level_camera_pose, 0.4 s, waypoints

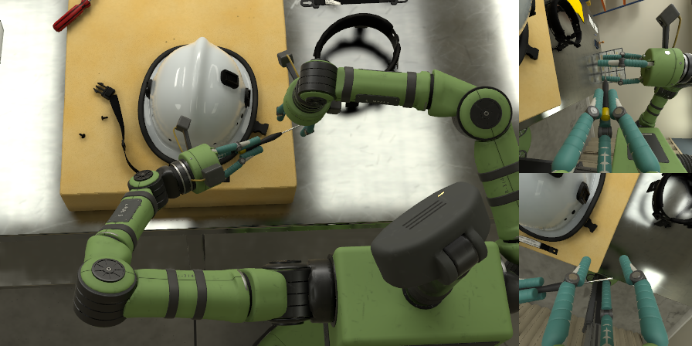R 137 1434 706, -7 98 18, 54 -11 84, 50. L 52 1422 640, 86 15 49, -1 -96 30, 10. Camera 2586, 4 92 38, 100 -4 0
R534858426493598518554489584050 L513856410586515549499404530010

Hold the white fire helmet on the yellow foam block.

R531864429470593521512482598050 L503860404580499560469413539000
